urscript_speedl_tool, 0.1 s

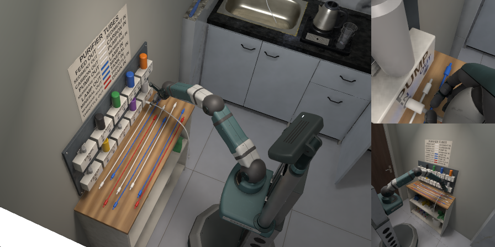R -97 1617 1332, -58 79 -21, 30 45 84, 0, tips 18 36 106, 19 58 107, 7 44 70. Base. Camera 2517, 5 80 60, 100 -6 0

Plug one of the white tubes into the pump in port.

speedl(in_tool([-0.166, -0.042, -0.166, -0.03, -0.39, -0.11]), a=5)
rq_move(231)
set_thumb([0.001, -0.033, 0.006])
set_index([-0.002, 0.017, -0.001])
set_middle([0.000, 0.000, 0.000])
set_base([0.000, 0.000, 0.00])
